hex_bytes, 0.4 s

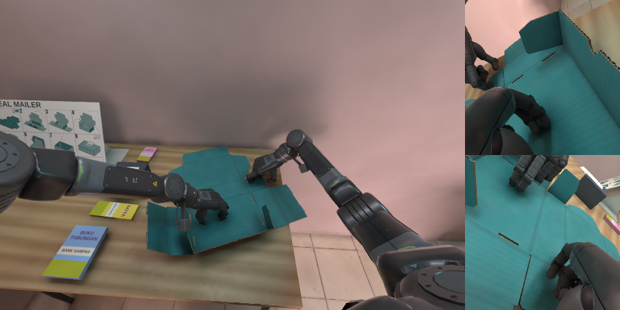R 113 610 495, -10 99 -1, -98 -10 -16, 30, tips 16 16 107, 16 78 107, 6 44 74, -10 40 66, -21 39 60. L -63 596 333, 0 100 0, -93 0 -38, 39, tips 16 -19 124, 24 -74 125, 6 -74 124, -10 -41 60, -22 -41 54. Base. Camera 613, 0 68 73, 100 0 0

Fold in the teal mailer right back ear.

81986A83A80F803802AFC800800800800800800800800800800800800800800800800800800800800800BE8800800800800800800800800800800800800800800800800800800
